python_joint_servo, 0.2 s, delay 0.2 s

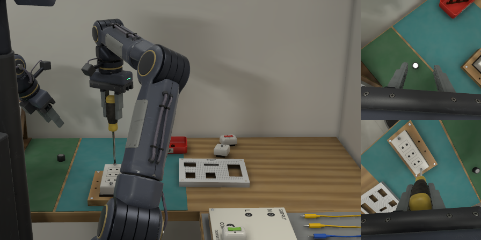R joints -26 39 23 64 -28 95 57, 465 24 204, 0 -1 -100, 16 99 -1, 29. L joints 57 15 64 103 153 -43 -14, 509 239 143, 49 -25 -84, -45 -89 0, 50. Torso joints 393. Base. Camera -839 -609 726, 89 30 -35, 32 -95 0
right.servo_j([-0.453, 0.683, 0.400, 1.108, -0.497, 1.655, 0.988])
right.gripper.move(0.029)
left.servo_j([0.991, 0.266, 1.120, 1.793, 2.671, -0.758, -0.237])
left.gripper.move(0.050)
torso.move(0.393)
base.move(0.000, 0.000, 0.000)

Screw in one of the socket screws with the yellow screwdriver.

right.servo_j([-0.541, 0.665, 0.222, 1.109, -0.393, 1.625, 1.738])
right.gripper.move(0.000)
left.servo_j([0.991, 0.266, 1.120, 1.792, 2.671, -0.759, -0.238])
